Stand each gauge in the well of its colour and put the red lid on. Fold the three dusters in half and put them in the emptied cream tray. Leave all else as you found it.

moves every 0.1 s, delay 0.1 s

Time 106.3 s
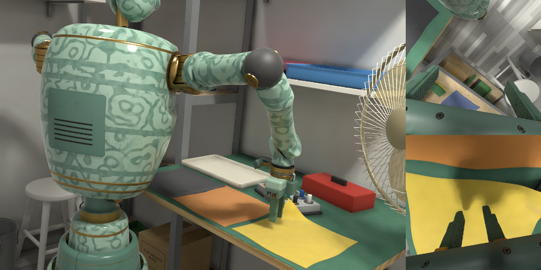C513 R560626537500600501555500584031e535515498 L418574660500600500405500532110e348519674

R498506497
hold
hold
hold
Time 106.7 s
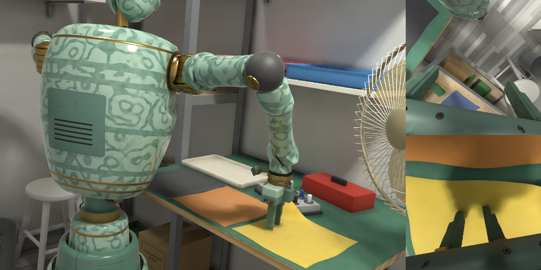C513 R560628536500600501556500583031e536516498 L418574660500600500405500532110e348519674

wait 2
R500500500
hold
R500501500
hold
R500501500
R500501500
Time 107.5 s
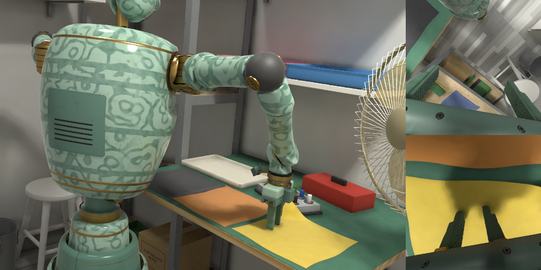C513 R560629536500600501556500583031e536517498 L418574660500600500405500532110e348519674

R500501500
R499501499
R496501497
R494501495
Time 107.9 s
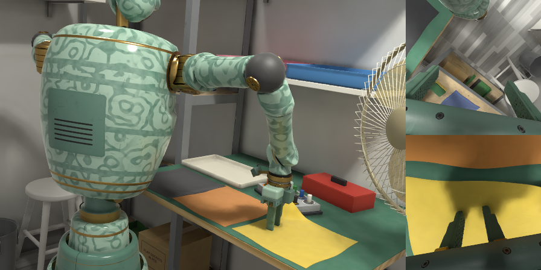C513 R559629536500600501556499583031e536517498 L418574660500600500405500532110e348519674

R493501493
R492501493
R492501493
R492501493
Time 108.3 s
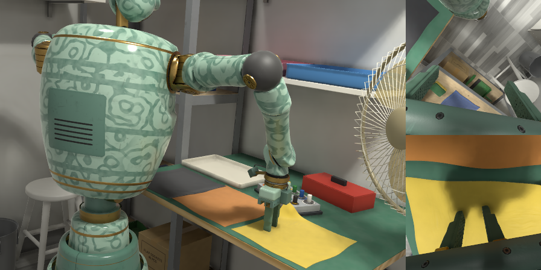C513 R557629533500600501556499583030e534516497 L418574660500600500405500532110e348519674

R492501492
R492501492
R492501492
R492501493
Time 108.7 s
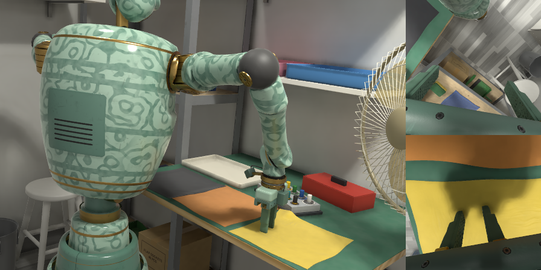C513 R554629531500600501556499583030e531515496 L418574660500600500405500532110e348519674

R492501493
R493501493
R495501495
hold
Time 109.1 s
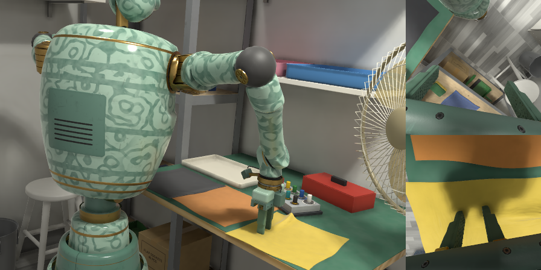C513 R552629529500600501556499583031e529514495 L418574660500600500405500532110e348519674

hold
R499493499e503490504
R499485499e505479507
R499481500e506474510
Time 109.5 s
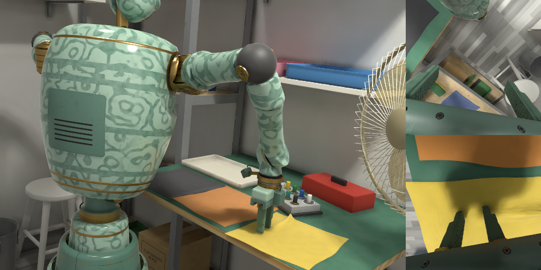C513 R552626528500600501556499583031e530510497 L418574660500600500405500532110e348519674

R499483500e506476510
R499489499e504485507
hold
hold
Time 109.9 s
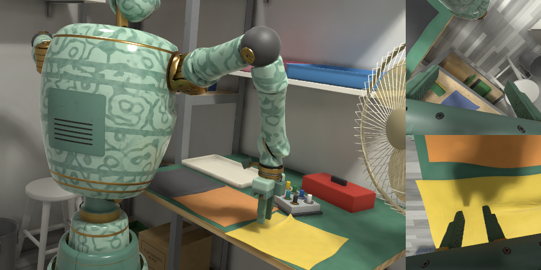C513 R551621528500600501556500583031e532503500 L418574660500600500405500532110e348519674

hold
R503496503499499499540
R506490507499497499540e507490508
R509484511499495498540e511483514
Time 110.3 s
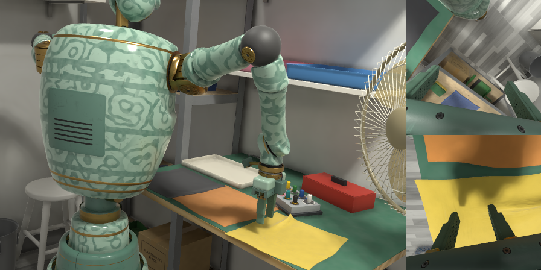C513 R553619530501600500555500584071e533501501 L418574660500600500405500532110e348519674

R513480515498493498500e509482514
R517478519498491497500
R519479523498490496500
R522483526498488495500
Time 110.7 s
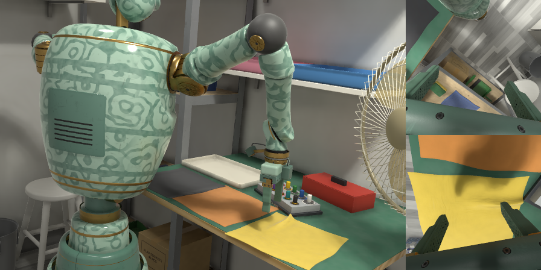C513 R559610538506600497544500590088e536494507 L418574660500600500405500532110e348519674

R524489528498487495500
R527494530499486494500
R528497532499486494500e520510510
R527498532499485494500
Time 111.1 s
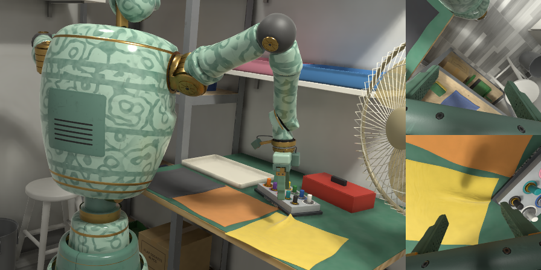C513 R570607551514599497525500597088e544496512 L418574660500600500405500532110e348519674

R527499532499485493500
R528499531499486493500
R528498532499486494500
R528499531500485494500
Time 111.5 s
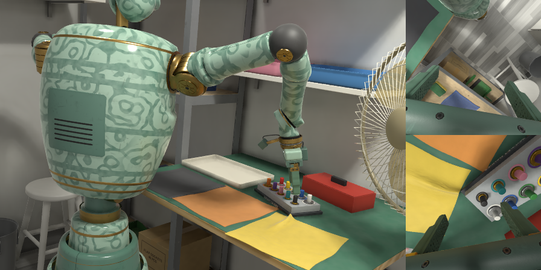C513 R582606565523597499503500600088e553501519 L418574660500600500405500532110e348519674

R529500530501485494500e515515511
R531500530501485494500e514516511
R531500530502485494500e513515511
R531501529502485494500
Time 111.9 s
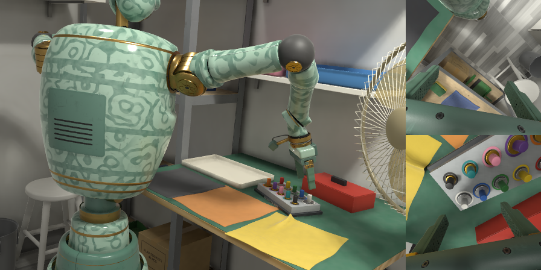C513 R594607579530595507480499598088e559507524 L418574660500600500405500532110e348519674

R532500528502485494500
R532500528502484494500
R531500528502485494500
R528501526502486495500
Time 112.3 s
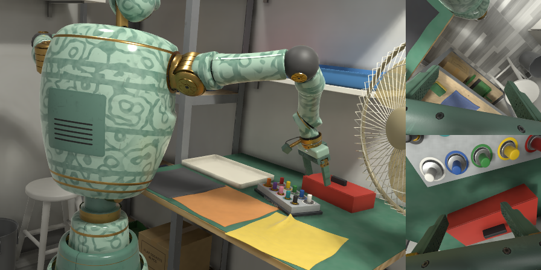C513 R607607592535592517459499591088e564513530 L418574660500600500405500532110e348519674

R524501522502488496500
R519500516501491496500
R513499511501494497500
R506499506
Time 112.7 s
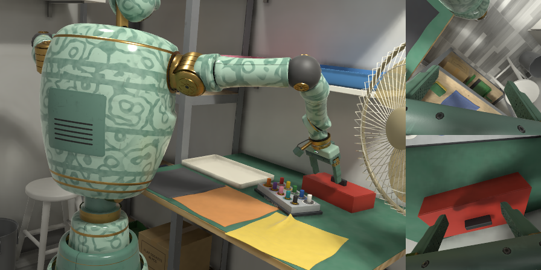C513 R616608599536590523446500584088e566518534 L418574660500600500405500532110e348519674

hold
hold
R500499499
R501500499500499500492
R503501501
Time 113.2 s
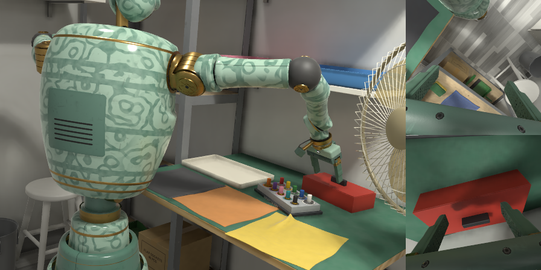C513 R616608600537590524446500584088e566518535 L418574660500600500405500532110e348519674

R507502503
R511503506
R514504507500499499500
R516504508
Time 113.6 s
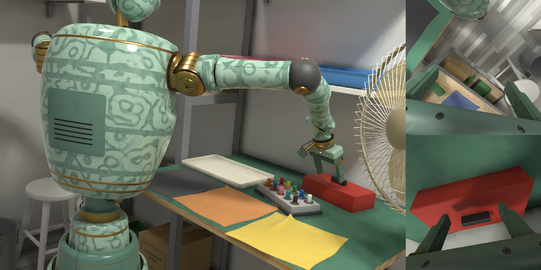C513 R620609602536590524445500583080e568522537 L418574660500600500405500532110e348519674

R516505508501499500500
R515506508501499500500
R514507507
R511507505
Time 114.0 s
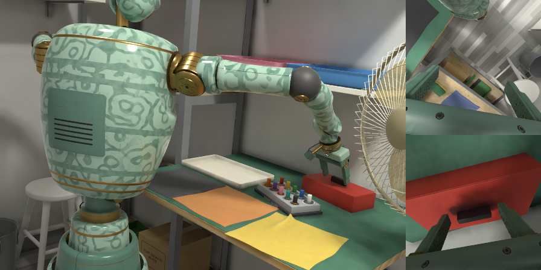C513 R626612606536590525443500582080e569528542 L418574660500600500405500532110e348519674

R507506504
R503503502
hold
hold
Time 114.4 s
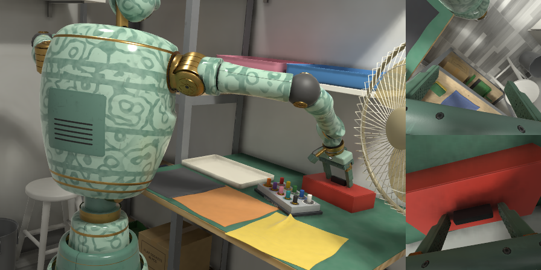C513 R629614607536590525443500582080e570530544 L418574660500600500405500532110e348519674

R500500499500500500460
R500500499500500500460
R500500500500500500460
R500500500500500500490
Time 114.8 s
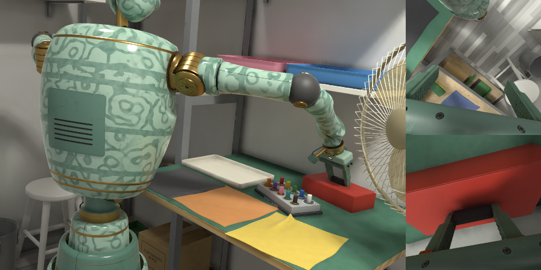C513 R629614607536590525443500582060e570530544 L418574660500600500405500532110e348519674

R500500500500500500490
R500500500500500500490
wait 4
R500496500
R500492500
R500489500
R500489500
R499492500
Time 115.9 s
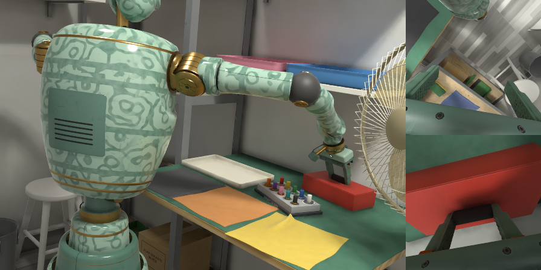C513 R629611607536590525443500582060e569528543 L418574660500600500405500532110e348519674

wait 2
R500499499
hold
R497497498
R492495497500501500500
